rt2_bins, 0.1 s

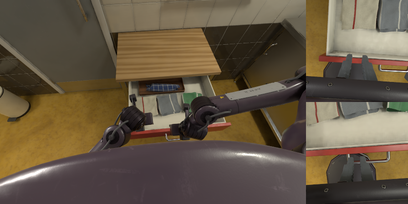R 285 -147 163, 28 7 -96, 0 -100 -7, 13. L 331 19 196, 28 -10 -96, 0 -99 10, 20. Base. Camera 118 -8 784, 47 -5 -88, -11 -99 0

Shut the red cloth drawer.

0 125 127 124 128 124 128 225 128 128 128 128 128 128 208 128 128 128
